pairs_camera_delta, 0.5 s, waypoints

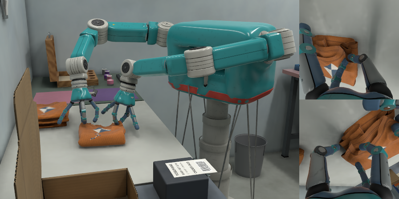R -252 82 1261, 13 99 -2, 26 -6 -96, 56, tips 0 -38 123, 40 0 123, 0 32 123, -90 0 113. L -119 89 1277, -25 96 11, 61 7 79, 1, tips 0 5 122, 96 0 108, 0 -9 123, -94 0 111. Base. Camera 484, 0 -96 -28

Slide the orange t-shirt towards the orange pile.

R: position x=+5 y=+3 z=-8 rotation rx=-0.2 ry=-0.8 rz=+0.0 grip=+1 thumb thumb_x=+0 thumb_y=+1 thumb_z=+0 index index_x=+0 index_y=+0 index_z=+0 middle middle_x=+0 middle_y=+0 middle_z=+0 ring ring_x=+0 ring_y=+0 ring_z=+0 | L: position x=+4 y=+2 z=-6 rotation rx=+0.1 ry=-0.9 rz=-0.3 grip=-1 thumb thumb_x=+0 thumb_y=-5 thumb_z=-4 index index_x=+0 index_y=+0 index_z=+0 middle middle_x=+0 middle_y=+10 middle_z=-5 ring ring_x=-2 ring_y=+0 ring_z=-2 | base forward=+0 left=+2 turn_left=-1.4
